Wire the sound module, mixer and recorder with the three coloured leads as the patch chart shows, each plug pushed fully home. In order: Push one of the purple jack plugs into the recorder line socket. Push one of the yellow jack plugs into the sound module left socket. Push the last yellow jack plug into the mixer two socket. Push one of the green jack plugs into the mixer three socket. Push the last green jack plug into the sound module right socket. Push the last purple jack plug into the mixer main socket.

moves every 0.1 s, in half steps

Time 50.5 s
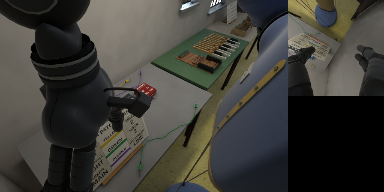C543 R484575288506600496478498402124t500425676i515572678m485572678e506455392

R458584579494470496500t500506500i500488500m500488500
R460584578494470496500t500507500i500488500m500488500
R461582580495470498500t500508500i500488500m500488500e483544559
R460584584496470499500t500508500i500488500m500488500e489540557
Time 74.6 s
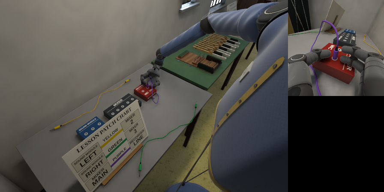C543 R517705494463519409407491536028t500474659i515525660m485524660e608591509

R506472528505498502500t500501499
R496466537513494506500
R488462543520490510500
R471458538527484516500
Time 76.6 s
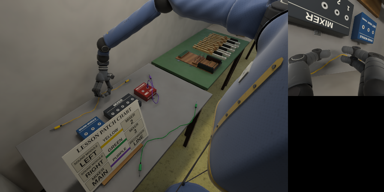C543 R438702456500587451454456423027t500475658i515524660m485524660e531558490

R404502416524454525500
R402500416524454525500e409506420
R400496417523452523500e408508410
R402496418523450522500e409506401
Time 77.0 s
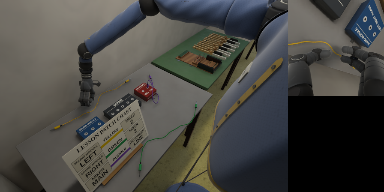C543 R417703439499594466491466406027t500475658i515524660m485524660e512558473

R400494417523450522500e414512397
R401494421522452520500e418516391
R403498420522450520500e425524387
R402502418523450522500e428530383
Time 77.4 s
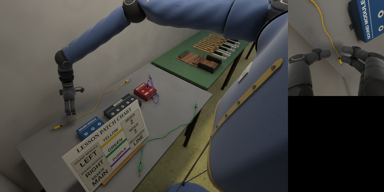C543 R394702423495598479532482407027t500475658i515524660m485524660e494559451

R414512427520456520500e442540393
R423520434517460517500e456548395
R446528458511472513500e473556420
R472534476508486510500e486556450
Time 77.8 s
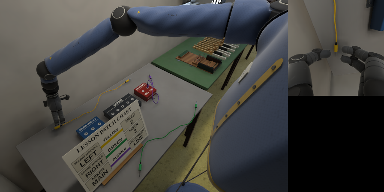C543 R378706410489599488559497419027t500475658i515524660m485524660e485567431

R490528491504494505500
hold
hold
hold
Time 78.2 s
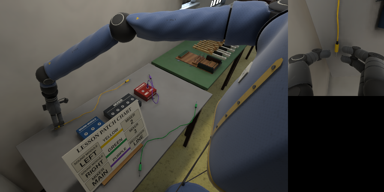C543 R376710409487599489561499421027t500475658i515524660m485524660e484571428

hold
hold
R502498499
R504500501
hold
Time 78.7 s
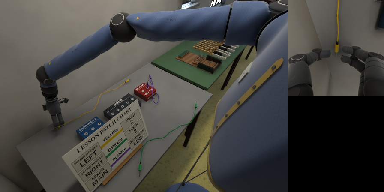C543 R376710409487599489561499421027t500475658i515524660m485524660e485571428

hold
hold
R503506497501500502500
R505518496501502502500
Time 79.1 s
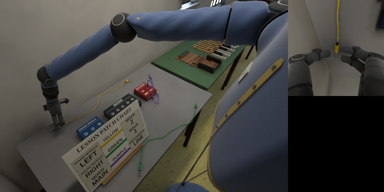C543 R377712409486599490561500421027t500475658i515524660m485524660e485571429

R508532497
R505538496501502502500
R505538496
R504530499
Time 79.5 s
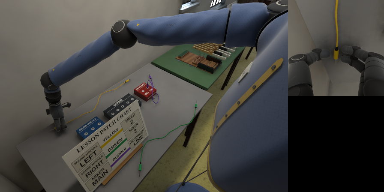C543 R377720408486598490560500420027t500475658i515524660m485524660e485577426

R504522499
R502510499
R502506499
R502506499i500501502
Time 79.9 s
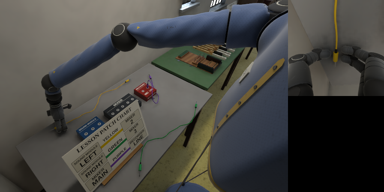C543 R377721408486598490560500420027t500475658i515523658m485524660e485580425

Ri500501503
Ri500501504
Rt500504500i500499503m500495499
R502500499i500498503m500495500
R502494499t500504500i500497502m500495500
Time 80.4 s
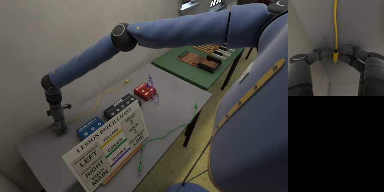C543 R377721408486599490560500420022t500478658i515523658m485521660e485580424

Rt500503500i500497502m500495500
Rt500503500i500496501m500495500
Rt500503500i500496501m500495500
Rt500503500i500496501m500495500
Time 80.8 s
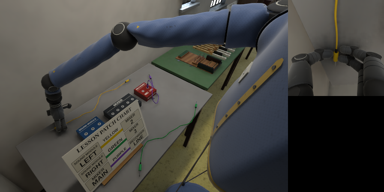C543 R377721408486598490560500420013t500481658i515518659m485515660e485579425

Rt500503500i500496501m500495500
Rt500499500i500496501m500500499
Ri500496501m500501500
Ri500495501
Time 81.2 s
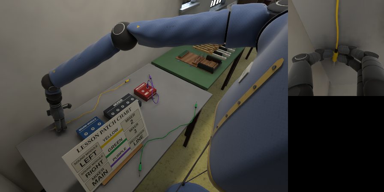C543 R377721408486598490560500420010t500481659i515514660m485514660e485579425

Ri500495500
Ri500495500
Ri500499500
Rt500503499m500498499
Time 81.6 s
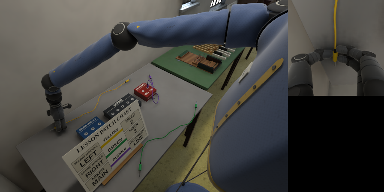C543 R377721408486598490560501420009t500480659i515509660m485514660e485579425

R502494499t500506498i500498499m500496498
R504476499497504499500t500508496i500496498m500494497
R509456497496510495500t500509496i500494497m500493497
R521442494490526484500t500509496
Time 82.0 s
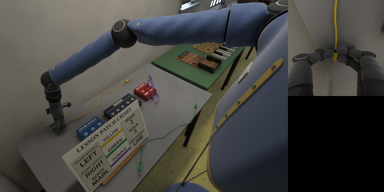C543 R378717409487598489557499418006t500483658i515510660m485513660e486576428

R536440489480542475500i500493497m500492497
R547444487473554467500m500492496
R555454489468562465500t500509495
R560460485465564462500i500492496
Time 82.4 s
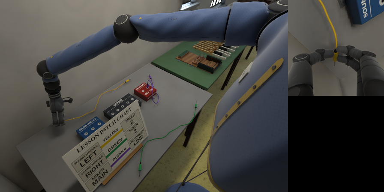C543 R387706406499597474521475406005t500484659i515510660m485513661e488575434

R565462487464562460500e524526532
R565462481465558457500e521526522
R564460477467556455500
R556460467468554452500
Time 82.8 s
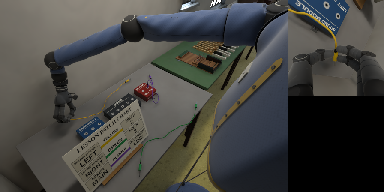C543 R399697402509586450470454416005t500483659i515509660m485513661e495579445

R552468462465552449500e505528496
R547470460464548447500e505514496
R548472463466546446500e508520504
R550476469465540445500e509528501
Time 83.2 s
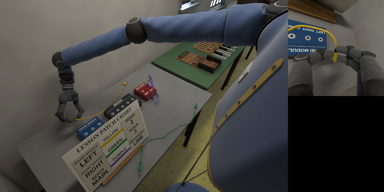C543 R409690394515567427427457446005t500483659i515509660m485513661e500583451

R553478475464538443500e514536503
R555484480462536441500e522548507
R557490486461532446500e535556515
R553504487462528452500e539568509
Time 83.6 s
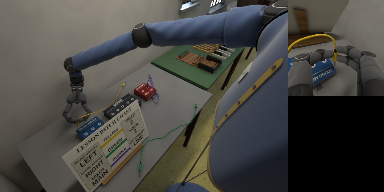C543 R419686390515540410405481476005t500483659i515509660m485513661e507592456

R545516490467526461500
R531528491476518475500
R521534493484512485500
R510520492
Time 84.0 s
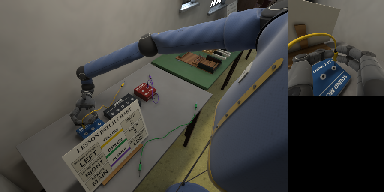C543 R425691389507520402400499492005t500483659i515509660m485513661e514606457

hold
R502496495i500493496m500492496
Rt500507497i500495497m500493497
hold
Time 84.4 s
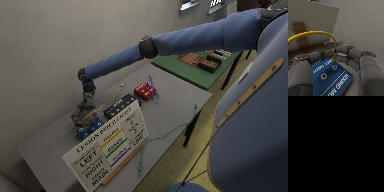C543 R426692389507519402400499493005t500483659i515509660m485513661e515607456

hold
Ri500494497
R504496494
hold
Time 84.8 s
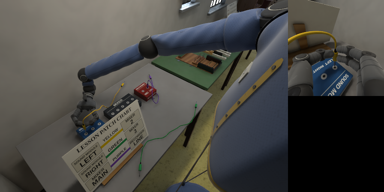C543 R426692389507519402400499493005t500483659i515510660m485513661e515607456

hold
hold
R500502494t500510494i500491495m500490495
R499508492501500497500t500514491i500488493m500487493
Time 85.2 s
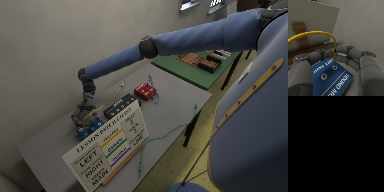C543 R426693388507519402400499493005t500483659i515509660m485513661e515607456

R501514491t500515491
R502518493
R502522495
R501520496i500488493
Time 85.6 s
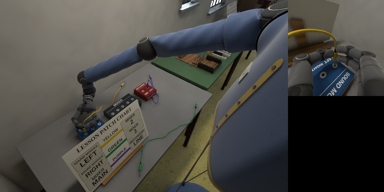C543 R425697388507520402400501493005t500484659i515509660m485513661e512608452

R503520497t500516490i500487493m500486492
R505520496i500488493
R505522496i500487493
R502524495t500518489i500486492m500484491
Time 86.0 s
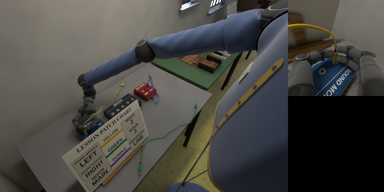C543 R425701388507519402400500493005t500484659i515509660m485513661e510609448

R505528496t500520487i500485491m500483490
R505528496i500484490m500482489
R504524494t500521486
R504522494
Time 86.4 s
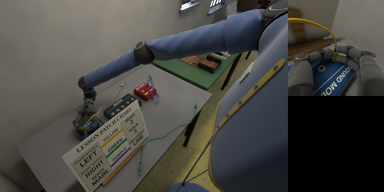C543 R425704388507519402400500493004t500484659i515508660m485513661e508610445

R505522496
hold
hold
R505508496t500518487i500487492m500484490
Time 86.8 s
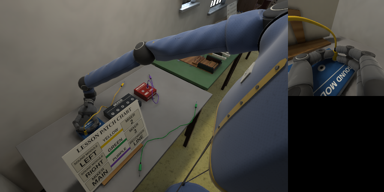C543 R425704388507520402400501493004t500484660i515508660m485513661e507610444

R504498494t500508495i500498497m500495495
R504496494t500495498i500511500m500507498
R505496496500500500500t500491500i500515501m500512499
R504494494t500490501i500516502m500513501
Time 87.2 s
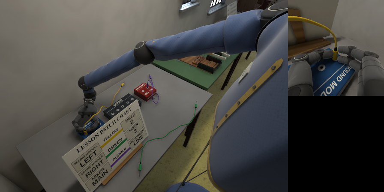C543 R425705388507520402400501493015t500480658i515517659m485518659e509610446

R505490496t500494501i500508501m500507501
R504484511503500501500t500498500m500502500
R505478532505500502500
R506474557512502504500
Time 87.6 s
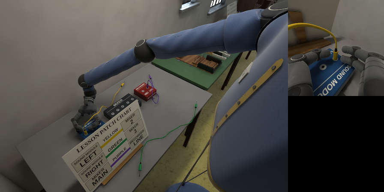C543 R425702391507522403400500493028t500474659i515524660m485524660e510608449

R511474577519504506500t500501500
R520478591528506507500
R525482593537508508500
R529482598541510508500
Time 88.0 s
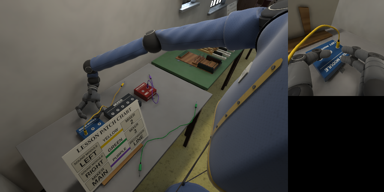C543 R428699410502540409400496497027t500475659i515524660m485524660e524603469

R530482602545510507500
R529480604546512503500
R526478603544512499500e560446566
R528478607542512493500e542440553
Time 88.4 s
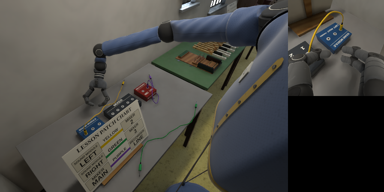C543 R434696433494567426400494503027t500475659i515524660m485524660e543595488

R528476609539512490500e528440541
R529480609536510489500
R527480611538510488500
R530488608539512490500
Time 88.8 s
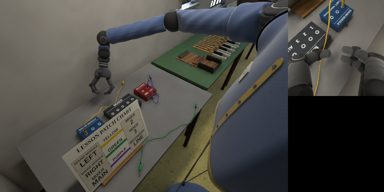C543 R440693458494585448401499511027t500475659i515524660m485524660e550583496

R530494608540512492500
R535500604540512492500e514466516
R539506601542512491500e516468514
R546512598542510491500e515476512
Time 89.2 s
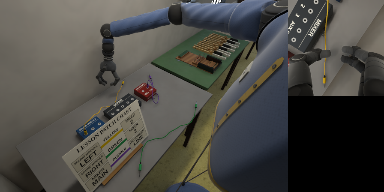C543 R447693482495597475402500520027t500475659i515524660m485524660e555576501

R551516594542510491500e514484510
R557522592541508490500e511490507
R558528590539508490500e503500503
R552538575533506490500e499508498
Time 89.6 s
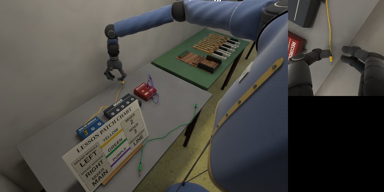C543 R459698503500600503404500527027t500475659i515524660m485524660e559573503

R544546558526504491500
R529548534519502493500
R516542515511502496500
R505524502
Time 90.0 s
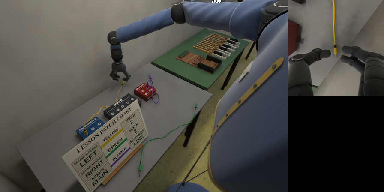C543 R465708513505599516404500529027t500475659i515524660m485524660e559576502

R504508499
hold
hold
hold
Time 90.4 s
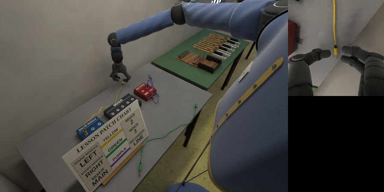C543 R466709513506598517404500529027t500475659i515524660m485524660e559577502

hold
R499498498
R497498499
hold
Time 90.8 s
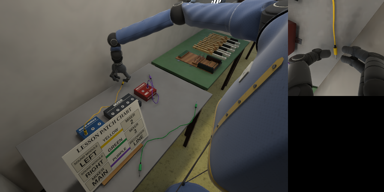C543 R465709513506598517404501529027t500475659i515524660m485524660e558577502

hold
hold
R503506503500494500500
R506518511501486502500
R510530516501482502500
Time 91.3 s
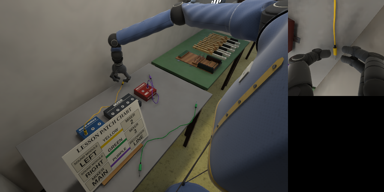C543 R466712514505598517403500525027t500475659i515524660m485524660e559578502

R510538516501484502500
R505538509500490500500
R503534501
R501524496e488514490
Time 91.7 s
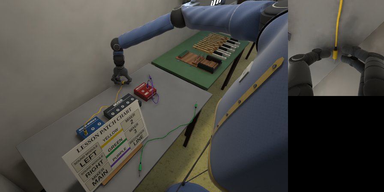C543 R467720517503599517401501517027t500475659i515524660m485524660e559581501

R501514497
R503506497
hold
hold
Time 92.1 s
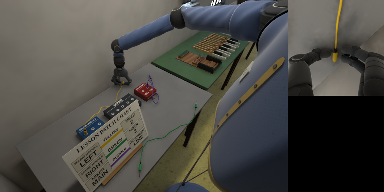C543 R467722517503599517401500517027t500475659i515523658m485524660e558582501

R503498497t500504500i500498502m500496500
R503494497i500497502m500495500
R503494497t500504500m500495500
Rt500503500i500496501m500495500
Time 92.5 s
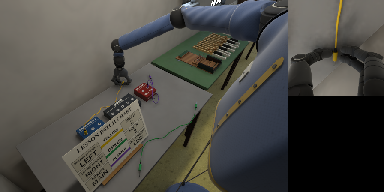C543 R467721517503599517401500517020t500479659i515521659m485520660e559582501

Rt500503500i500496501m500495500
Rt500503500i500496501m500495500
Rt500503500i500495500m500495500
R501496497t500504500i500495500m500495500
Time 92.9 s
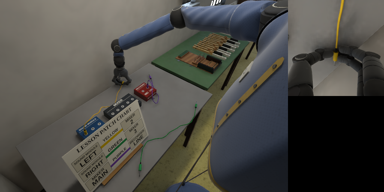C543 R467721517503599517401500517011t500482659i515516660m485514660e559581501

Rt500501500i500495500m500495500
Rt500498500i500495501m500501500
Rt500498499i500499500
Rt500503498i500499499m500498499
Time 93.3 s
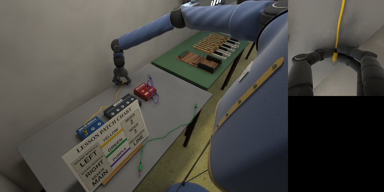C543 R467721517503598517401500517009t500481659i515512660m485513660e559581501

Rt500506497i500499498m500495498
hold
Rt500504499
hold
